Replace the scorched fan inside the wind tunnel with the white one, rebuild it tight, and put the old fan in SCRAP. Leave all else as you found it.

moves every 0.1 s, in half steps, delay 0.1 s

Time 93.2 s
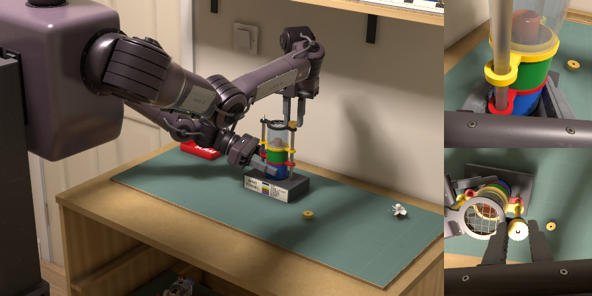C524 R549679686500600500594500466023e500639620 L542712692588531464462500407054e422644689

R494498494499422502500
R494498494499466502500
R494498494500522500500
R494498494500574500500
R493496495500600500500
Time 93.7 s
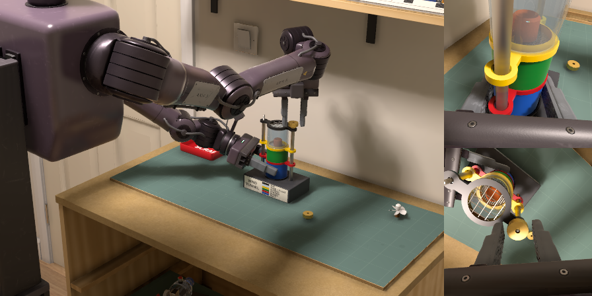C524 R549679685500600500599500485033e502636620 L542712692588531464463500407054e422644689

R495496496500606500500
R495496496500608500500
R495496496500606500500
R497498497500606500500
R497498497498608499500
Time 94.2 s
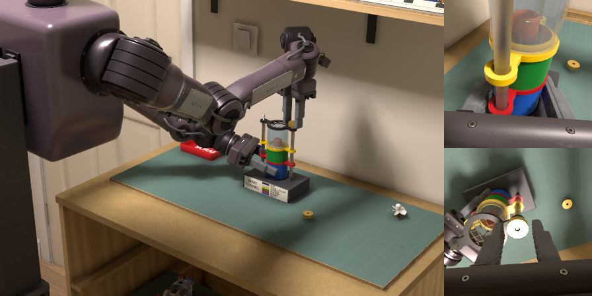C524 R548679685499600500546500411033e498642619 L542712692588531464462500407054e422644689

R497498497498608499500
R497498497501608498500
R497498497501606498500
R497498497500606500500
R499498497500608500500
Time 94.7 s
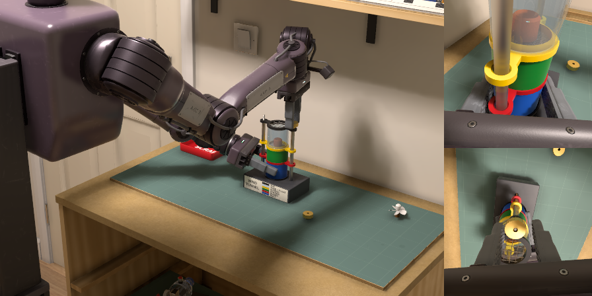C524 R548679685500600500447500415033e496648616 L542712692588531464462500407054e422644689

R499498497498606499482
R498498499500574500500
R496498499500536500500
hold
hold
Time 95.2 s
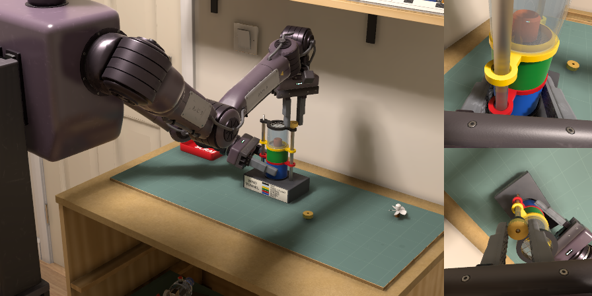C524 R549679685500600500405500468024e497649614 L542712692588531464462500407054e422644689

hold
R493498495
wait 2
R493498495500454500500
R494498494500410500500
R494498494499394502500
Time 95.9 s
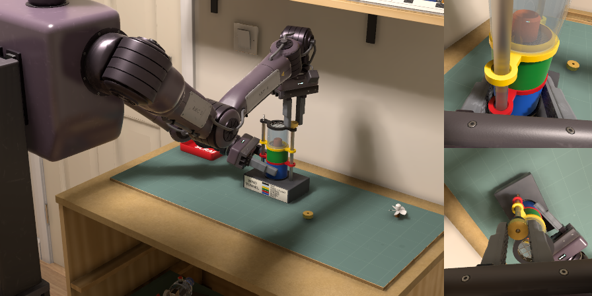C524 R549679685500600500415500447024e497649614 L542712692588531464462500407054e422644689

R494498494499390502500
R494498494500388500500
R494498494500388500500
R494498494499388502500
R494498494499386502500
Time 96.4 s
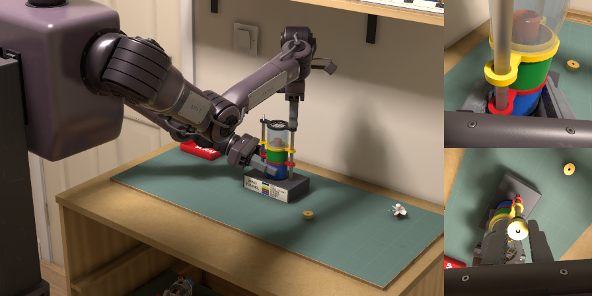C524 R549679685500600500501500400024e496646617 L542712692588531464462500407054e422644689

R494498494499388502500e514476507
R494498494499388502500e517474506
R494498494500388500500e523466508
R494498494500388500500e527462507
R494498494499388502500e530460504
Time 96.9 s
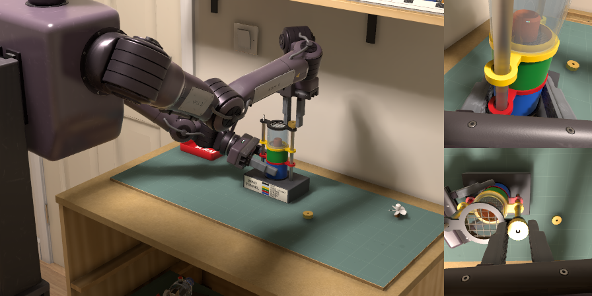C524 R549679685500600500592500460024e500639620 L542712692588531464462500407054e422644689

R494498494499394502510e532460500
R494498494499428502500
hold
R494498494500530500500
R494498494500580500500
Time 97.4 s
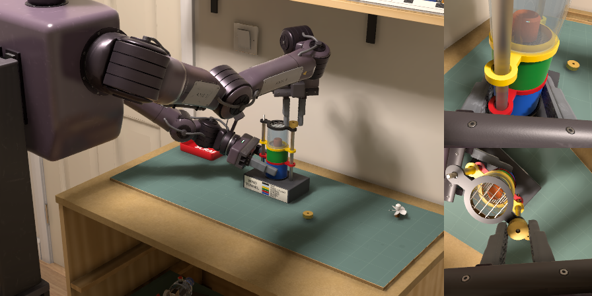C524 R549679685500600500600500507032e503634620 L542712692588531464462500407054e422644689

R493496495499602502500
R493496495500606500500
R495498496500606500500
R497498497500606500500
R499498497498608499500
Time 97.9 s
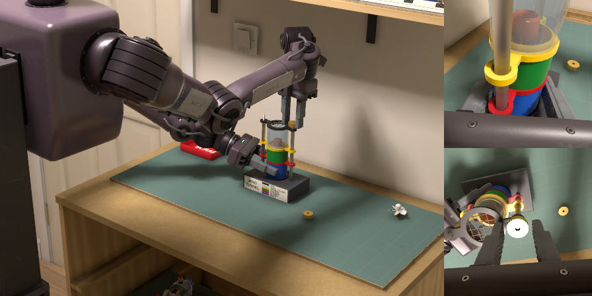C524 R548679685499600500560501420034e498642619 L542712692588531464462500407054e422644689

R497498497498608499500
R497498497501606498500
R496498499501606498500
R497498497500608500500
R499498497500608500500
